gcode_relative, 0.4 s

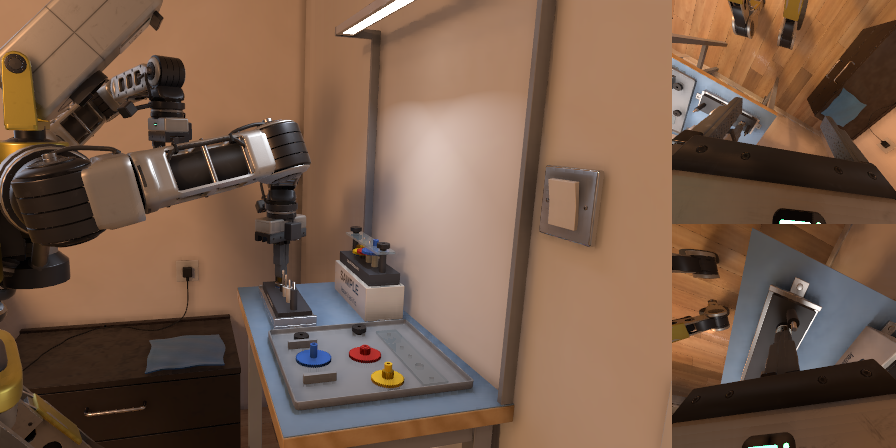R 491 20 865, 0 0 -100, 97 26 0, 0. L 292 137 1064, 0 0 -100, 0 100 0, 110. Base. Camera -40 -886 1168, 59 79 -18, 80 -59 3

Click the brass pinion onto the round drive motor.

T1 G91 G1 X0.1 Y0.3 Z-10.3
